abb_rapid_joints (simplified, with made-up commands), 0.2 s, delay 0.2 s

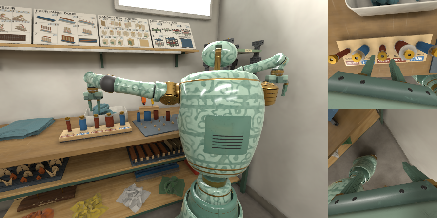R joints 111 -20 63 124 10 140 15, 319 -419 267, 0 0 -100, 0 -100 0, 110. L joints 58 106 -51 62 -116 112 -69, 263 755 168, -1 1 -100, 13 -99 -1, 42. Torso joints 249. Base. Camera -737 209 445, 96 7 -26, 7 -100 -1
T_ROB_R: MoveAbsJ [110.9,-20.1,62.9,124.3,10.3,140.3,15.2], v10, fine, tool0;
T_ROB_R: g_MoveTo 110.0;
T_ROB_L: MoveAbsJ [57.9,105.6,-51.3,62.2,-115.7,111.8,-68.7], v10, fine, tool0;
T_ROB_L: g_MoveTo 41.7;
Set_torso [249.2];
Set_base [0.0,0.0,0.0];

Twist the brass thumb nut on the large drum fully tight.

T_ROB_R: MoveAbsJ [111.1,-20.8,62.5,124.8,9.9,140.2,15.3], v20, fine, tool0;
T_ROB_L: MoveAbsJ [57.7,105.2,-51.4,61.0,-115.6,111.7,-69.7], v30, fine, tool0;
Set_base [-5.3,10.5,0.0];
